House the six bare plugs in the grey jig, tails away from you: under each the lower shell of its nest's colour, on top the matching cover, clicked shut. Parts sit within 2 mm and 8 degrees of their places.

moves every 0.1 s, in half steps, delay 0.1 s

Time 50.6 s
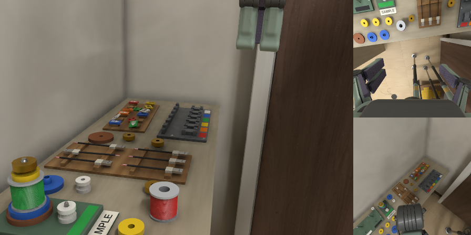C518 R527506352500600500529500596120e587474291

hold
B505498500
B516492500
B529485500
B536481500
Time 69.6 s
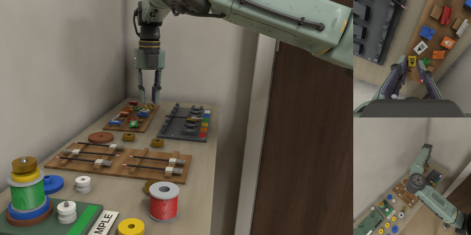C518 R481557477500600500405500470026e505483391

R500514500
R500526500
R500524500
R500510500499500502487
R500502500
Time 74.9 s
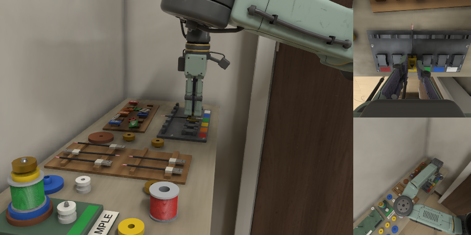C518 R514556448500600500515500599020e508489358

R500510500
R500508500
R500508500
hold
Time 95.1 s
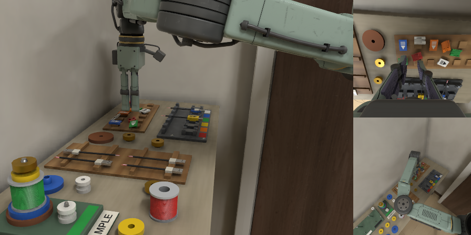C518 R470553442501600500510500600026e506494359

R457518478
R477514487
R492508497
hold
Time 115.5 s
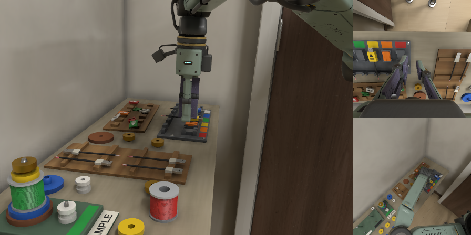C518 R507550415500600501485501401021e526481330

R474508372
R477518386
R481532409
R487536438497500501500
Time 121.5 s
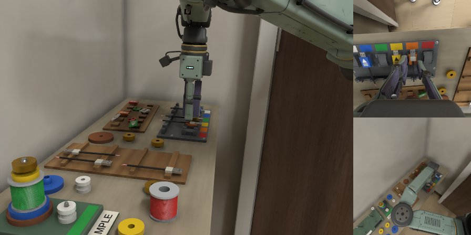C518 R510554439500600500475500403026e513482349

R395476546500594500500
R388488549500600500500
R385502550499602502500
R388512549501600503500
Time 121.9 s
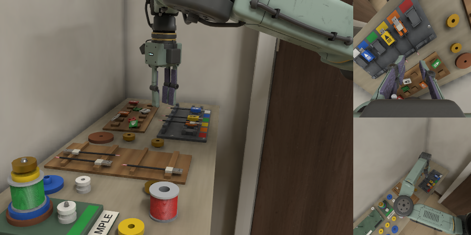C518 R487549449501600500418501442036e506489363

R396522545501594503500
R413530537501578503500
R437530527501558503500
R465522515501532503500
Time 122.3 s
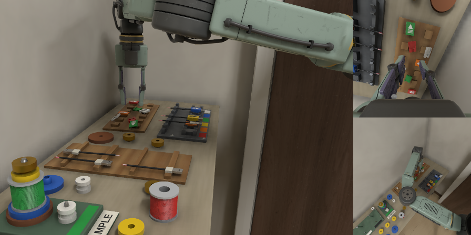C518 R467554458501600500400501500036e503496376

R487514505501514503500
R496506502
R499502502502500501500
hold
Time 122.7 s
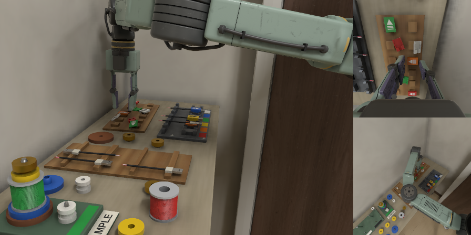C518 R464557459500600500400500510036e502497377

R500500500
hold
hold
R500514500
R500526500
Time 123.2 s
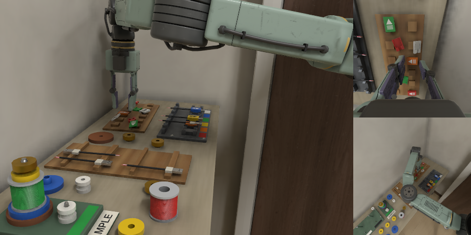C518 R464557459500600500400500509036e502497377

R500524500
R500512500500500500486
hold
hold
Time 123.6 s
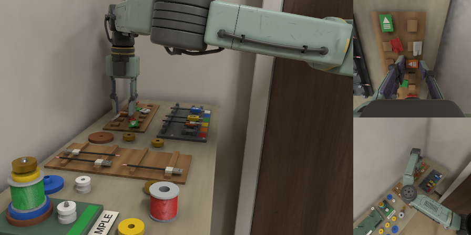C518 R464561459500600500400500509030e502499377

hold
hold
hold
R500498500
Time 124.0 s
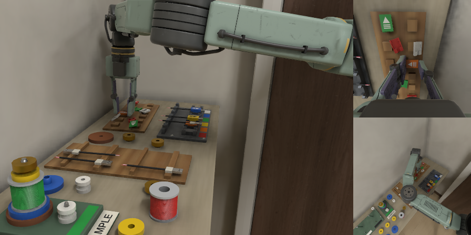C518 R464561459500600500400500509029e502499377

R500490500500500500490
R503480499
R520470492
R541462482500502500500
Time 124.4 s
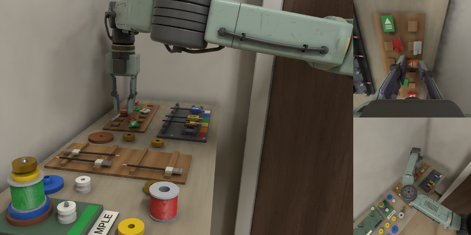C518 R465557459500600500400500509029e502497376

R569458470
R592460459498504499500
R606472452498504499500e519484428
R609488451499504497500
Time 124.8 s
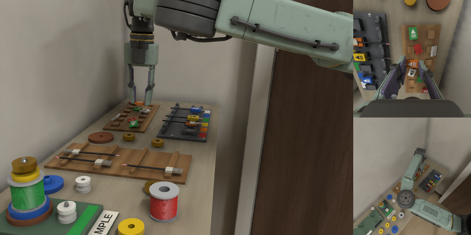C518 R482550451499600500401499512029e505492363

R610504450499504497500
R606514452499504497500
R597522458
R584526463499502497500
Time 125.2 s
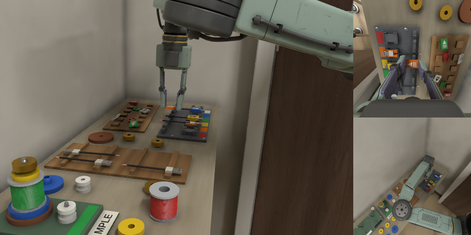C518 R504552441499600500401499514029e509491351

R556522475499502497500
R536516486
R517508493
hold
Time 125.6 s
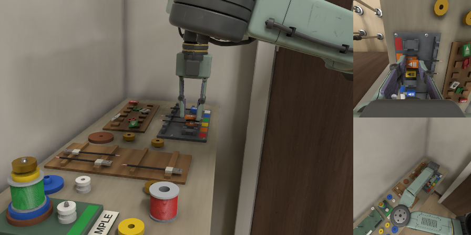C518 R512555438500600500401500515029e511492347

R500500500
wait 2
R500504500
R500508500
R500512500
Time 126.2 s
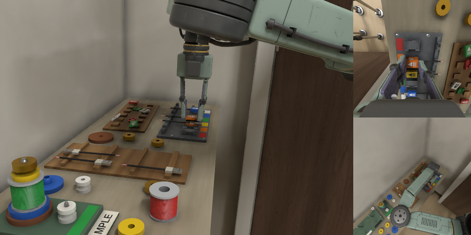C518 R512555438500600500401500515029e511493347

R500510500
R500510500
R500508500
hold
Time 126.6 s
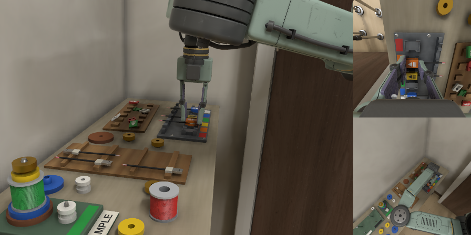C518 R512558437500600500401500515029e511494347

hold
R500500500500500500510
R500500500500500500504
hold
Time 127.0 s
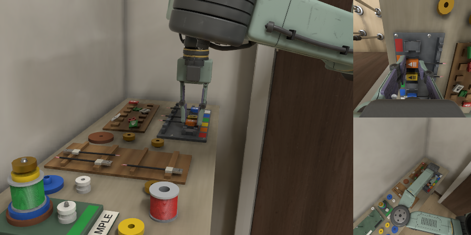C518 R512558437500600500401500515033e511494347

R500492500
R500486500500500500484
hold
hold
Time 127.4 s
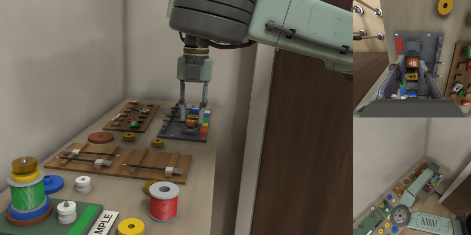C518 R512556438500600500401500515027e511493347

hold
hold
hold
R500502500
R500504500
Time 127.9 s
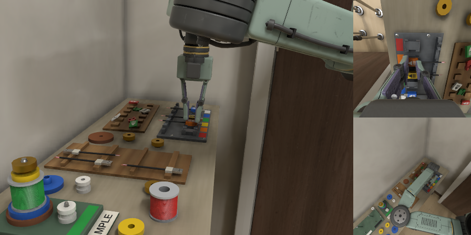C518 R512556437500600500401500515017e511493347

R500508500
R500514500
R500518500
R500522500
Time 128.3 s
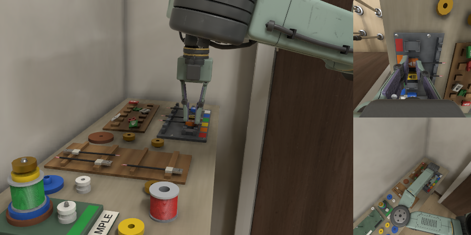C518 R512557437500600500401500515017e511493347

R500526500
hold
hold
hold
R500516500
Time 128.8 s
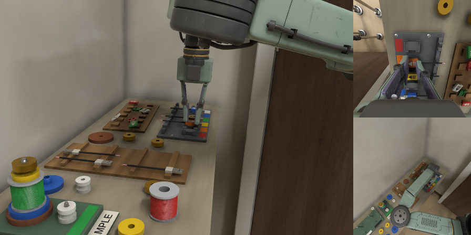C518 R512557437500600500401500515017e511493347

R500508500
R500502500
R499498502500500500509
R490490500501500498500
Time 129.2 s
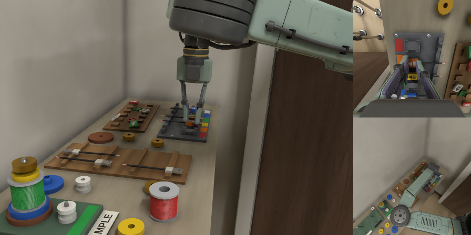C518 R512557438500600500401500515018e511493347

R477482498501498496500
R453474497500494493500
R430468495499492487500
R410470496499490484500
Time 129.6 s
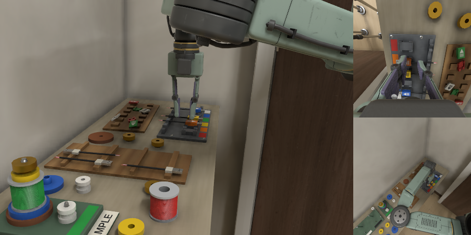C518 R504552437505600500401505512026e511493347

R396476496500488483500
R390494494501488481500
R392512494501488481500
R409526495500490486500
